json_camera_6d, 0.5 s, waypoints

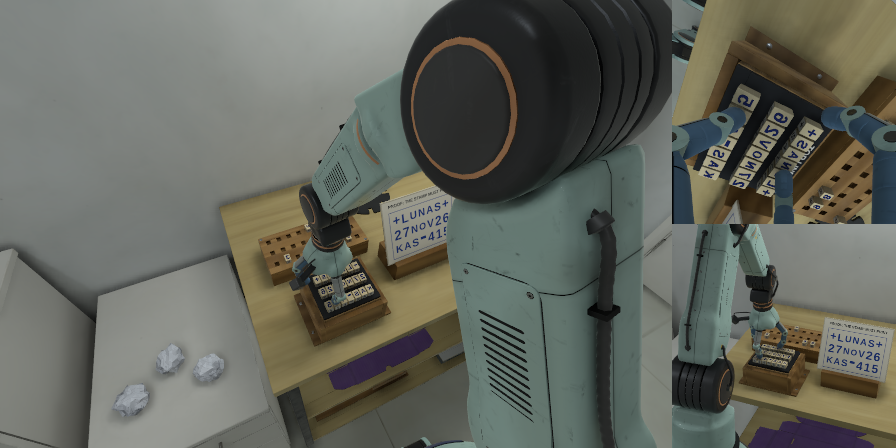R -20 125 697, -3 64 77, -41 -71 58, 74, tips 0 -45 146, 39 22 147, -39 22 146. Base. Camera 705, 0 -69 -73
{"arm": {"position": [-0.020, 0.125, 0.697], "rotation": [-0.912, 0.295, -0.286, -0.410, -0.707, 0.577], "gripper": 0.074, "thumb": [0.000, -0.045, 0.146], "index": [0.039, 0.022, 0.147], "middle": [-0.039, 0.022, 0.146]}, "base": [0.000, 0.000, 0.000]}

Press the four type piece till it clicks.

{"arm": {"position": [-0.005, 0.124, 0.708], "rotation": [-0.910, 0.298, -0.288, -0.412, -0.721, 0.557], "gripper": 0.075, "thumb": [0.000, -0.045, 0.147], "index": [0.039, 0.022, 0.147], "middle": [-0.039, 0.023, 0.146]}, "base": [0.000, 0.000, 0.000]}
